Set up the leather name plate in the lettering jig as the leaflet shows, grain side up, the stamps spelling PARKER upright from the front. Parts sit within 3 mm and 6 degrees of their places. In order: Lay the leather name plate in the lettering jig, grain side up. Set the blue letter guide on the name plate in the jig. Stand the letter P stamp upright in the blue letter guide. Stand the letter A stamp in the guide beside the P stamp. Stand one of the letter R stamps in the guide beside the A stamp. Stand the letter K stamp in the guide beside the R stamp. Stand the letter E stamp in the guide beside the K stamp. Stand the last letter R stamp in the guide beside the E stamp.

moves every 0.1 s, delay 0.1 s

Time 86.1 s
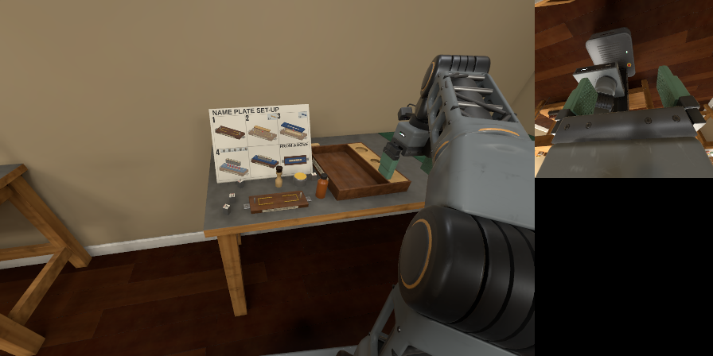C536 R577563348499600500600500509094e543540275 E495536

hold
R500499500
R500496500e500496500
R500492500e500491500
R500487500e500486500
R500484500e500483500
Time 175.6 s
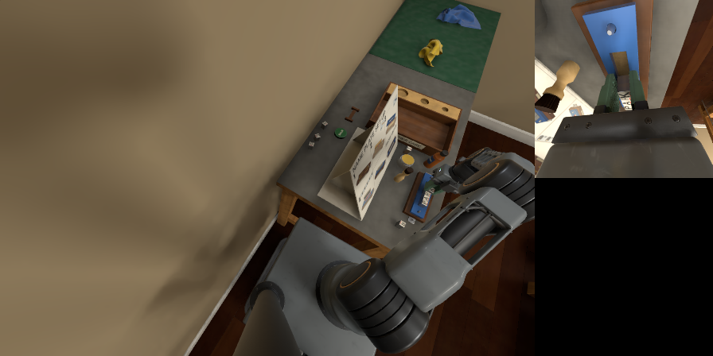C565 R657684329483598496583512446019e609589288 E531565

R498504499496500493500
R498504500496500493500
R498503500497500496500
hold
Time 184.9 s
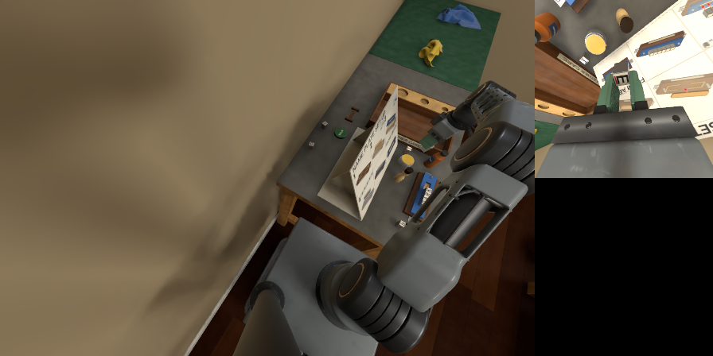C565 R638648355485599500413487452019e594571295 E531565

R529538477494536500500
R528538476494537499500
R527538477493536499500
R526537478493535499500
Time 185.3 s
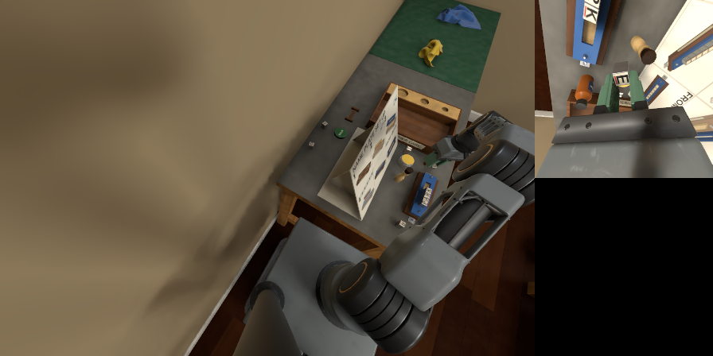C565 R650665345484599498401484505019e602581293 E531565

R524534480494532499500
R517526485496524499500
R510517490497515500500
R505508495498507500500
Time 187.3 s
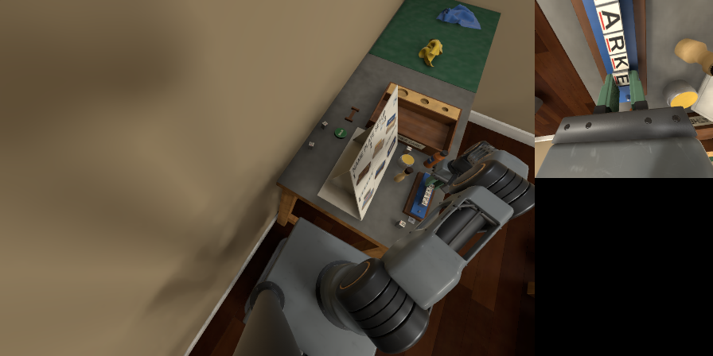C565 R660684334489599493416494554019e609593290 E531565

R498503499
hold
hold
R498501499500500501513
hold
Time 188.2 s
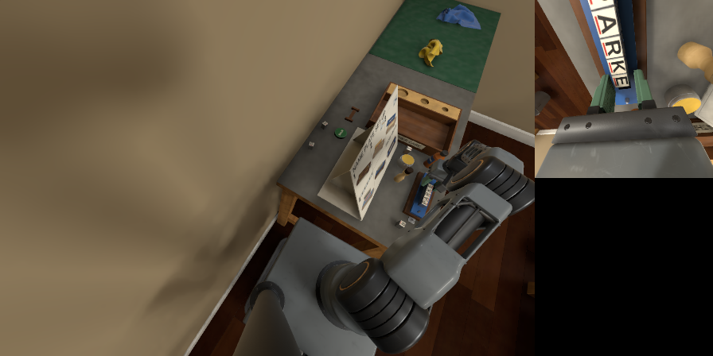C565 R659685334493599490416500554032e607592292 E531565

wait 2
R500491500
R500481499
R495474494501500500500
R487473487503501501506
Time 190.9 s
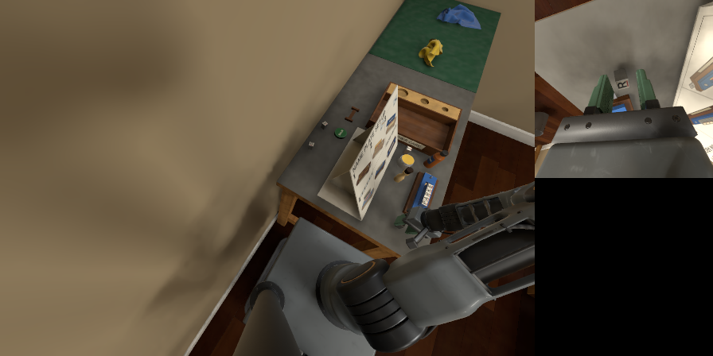C565 R622687294485598512422481559038e602559273 E531565

R500507500
hold
hold
hold
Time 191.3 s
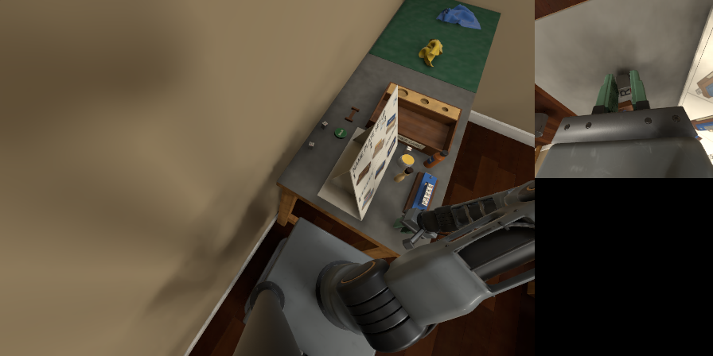C565 R623690294485598512422481559021e604562274 E531565

hold
hold
R501494501500497500492
R503486504501492499500
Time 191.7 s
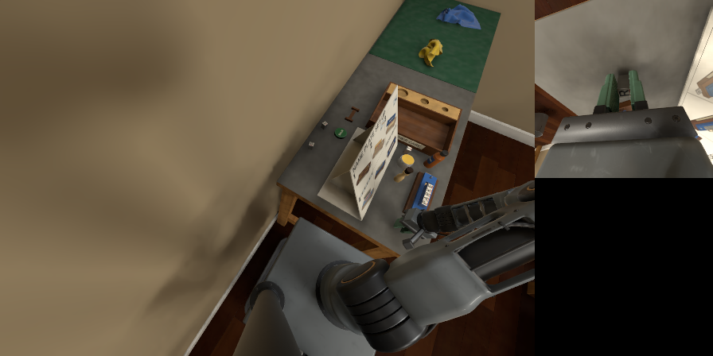C565 R623690294485598512422481559019e604562274 E531565

R508479510503482498500
R512476515504472497500
R515474519505466496500
R516474520505463495500
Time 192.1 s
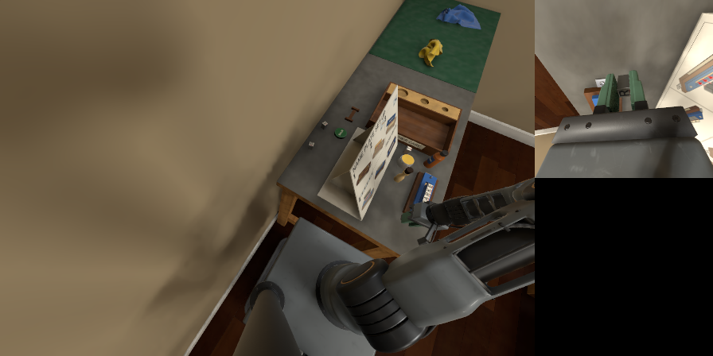C565 R626681299485598511407482531019e600558273 E531565

R517475520505463495500
R517476521505463496500
R518478521505463496500
R518479521505463496500
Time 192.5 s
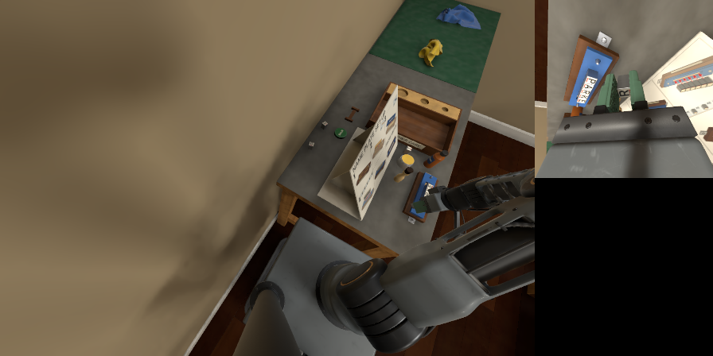C565 R633670308486598510404489476019e597555273 E531565

R518480522505463495500
R519482523505462495500
R520485524504462496500
R521487525504462496500
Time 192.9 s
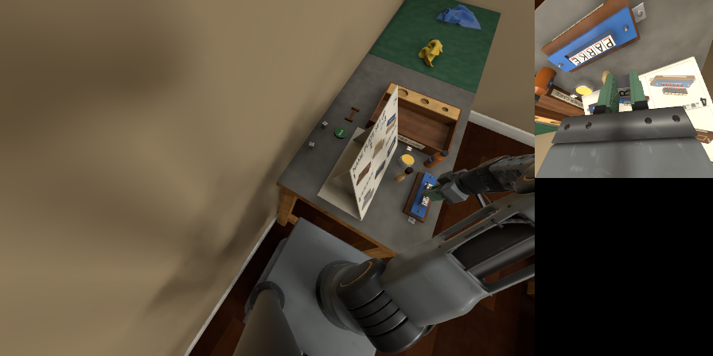C565 R641662317487599510430498428019e596555275 E531565

R523491525505463496500
R523495526505463496500
R524501527504462496500
R525505528504462496500
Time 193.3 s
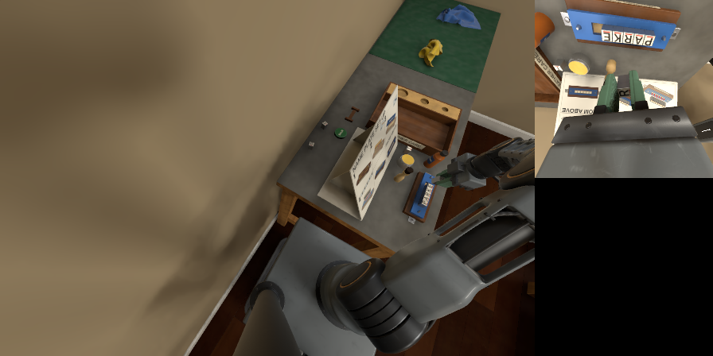C565 R650659328488599509479507403019e599562280 E531565

R524512526504463496500
R523518523504462496500
R520524519504462496500
R516528514503463496500
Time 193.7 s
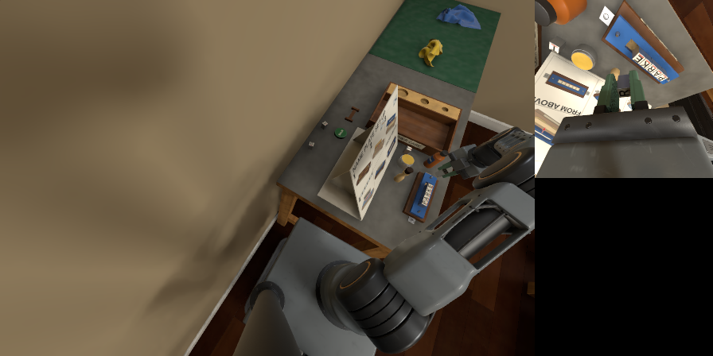C565 R660665338489599508534511407019e605576286 E531565

R510531507503463497500
R505531502503465497500
R502526499503473498500
R500518498502482498500
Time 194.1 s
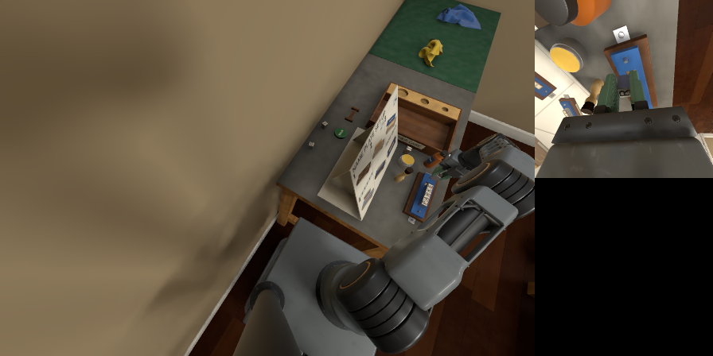C565 R664677341490599507576512437019e609592290 E531565

R499509498501491499500
hold
hold
hold
R498501496
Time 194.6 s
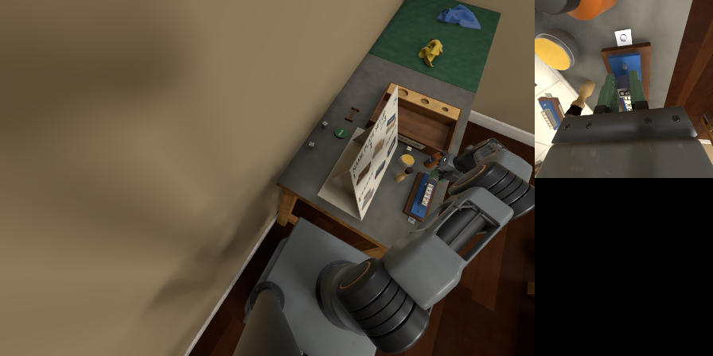C565 R664681340490599507583512446019e609594290 E531565

R496502492499500501500
R495502491
R496502493
R498503495
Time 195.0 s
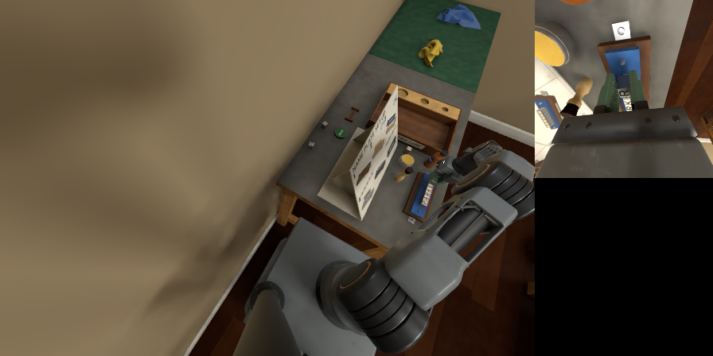C565 R663682338489599506583513446019e609592289 E531565

R499503497
R500503498
R500502498
R500503498498500498500
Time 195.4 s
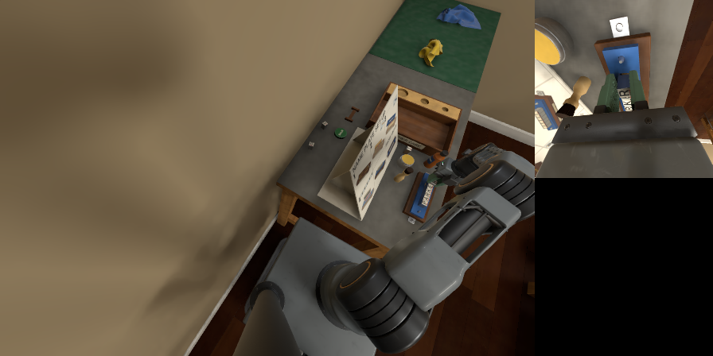C565 R662683337489599507583513446019e609591289 E531565

R499505499496500495500
R498506500495500493500
R498505501495500493500
hold
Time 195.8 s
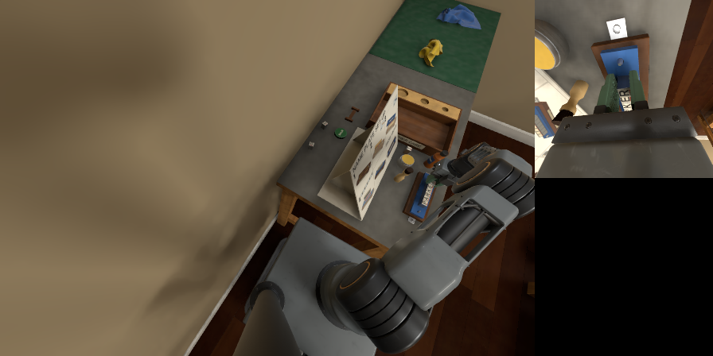C565 R662685337496600503584505446019e608591290 E531565

hold
hold
R500501500500500500513
hold
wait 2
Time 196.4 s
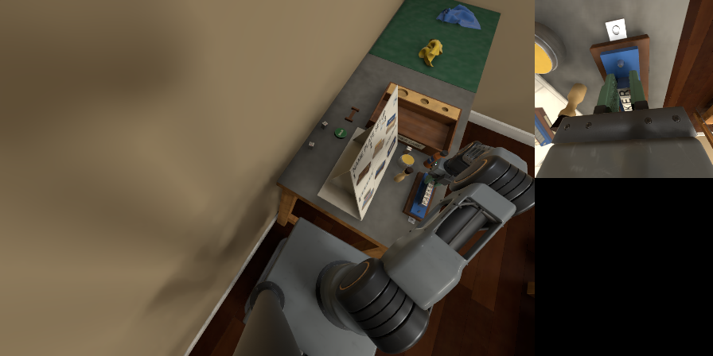C565 R662685337499600500584501445019e608590291 E531565

hold
hold
hold
hold
R500490500
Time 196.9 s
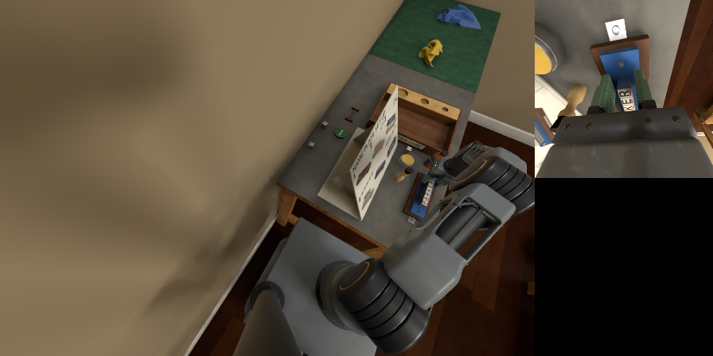C565 R662685337499600500584501445032e607591291 E531565

R499478498
R495463492
R490455484499500500540
R483452475500500500540
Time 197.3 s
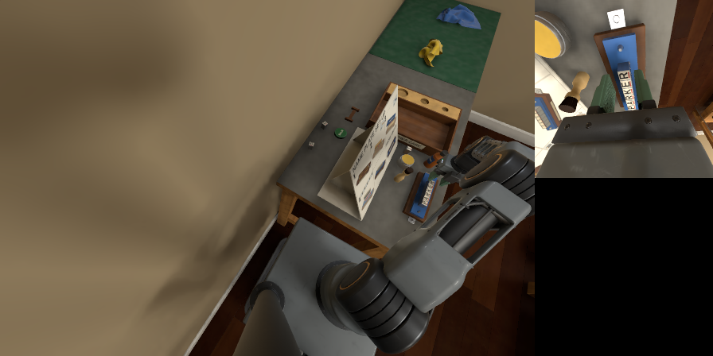C565 R661674335499600500584501445032e606583289 E531565

R478457467500500500540
R475471462500500500540
R475487462499500500540
R481502472499500501540
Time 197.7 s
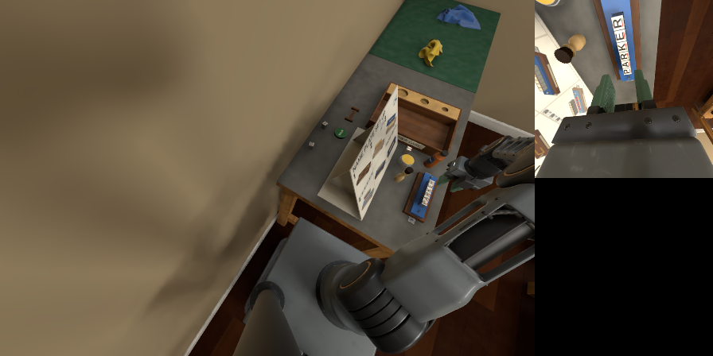C565 R652660321500600501584500445032e599561281 E531565

R490510484500500501540
R496510493500500500540
R498504498499500500540
R499500500499500500540
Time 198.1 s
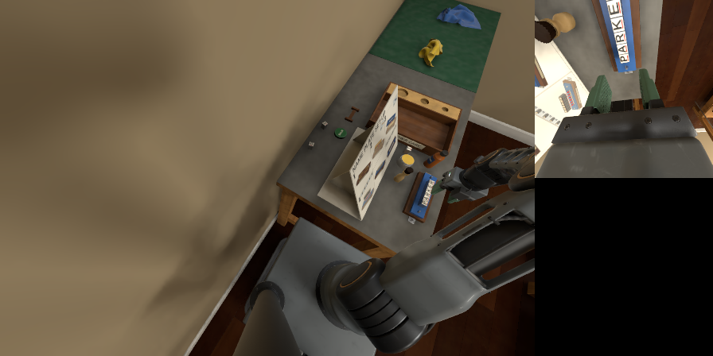C565 R648662315500600500584500445049e596557277 E531565

R500500500500500500540
hold
hold
hold
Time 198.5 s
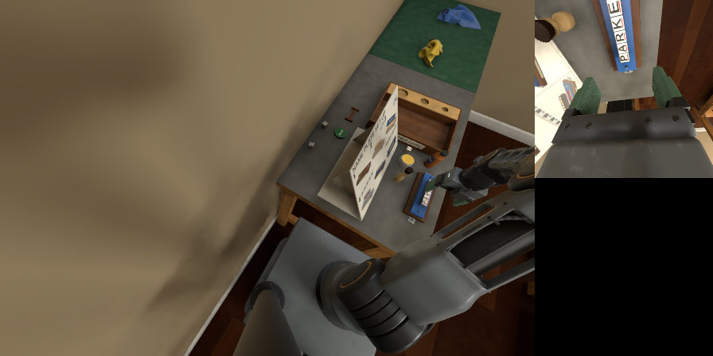C565 R648662315500600500584500445085e596557277 E531565

hold
hold
hold
hold
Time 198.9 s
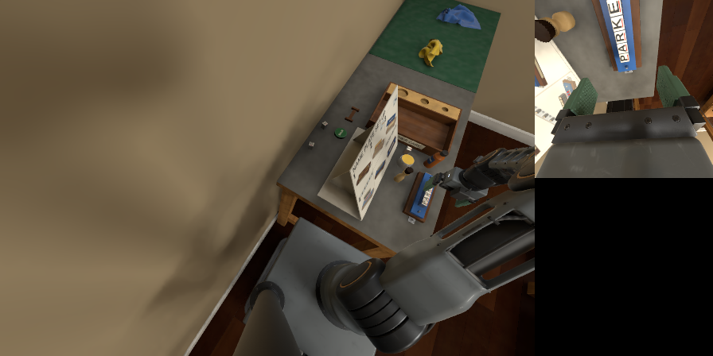C565 R648662315500600500584500445094e596557277 E531565

hold
hold
hold
hold
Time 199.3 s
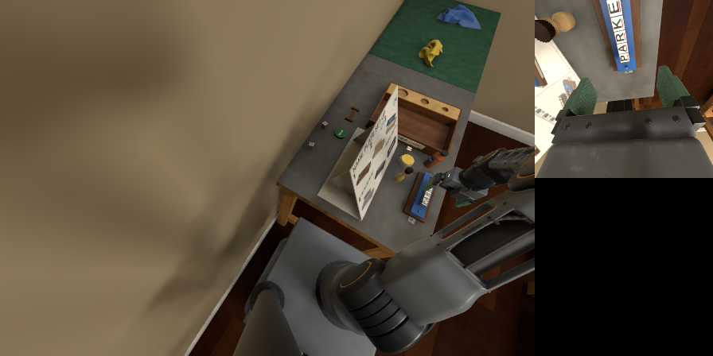C565 R648662315500600500584500445094e596557277 E531565

done
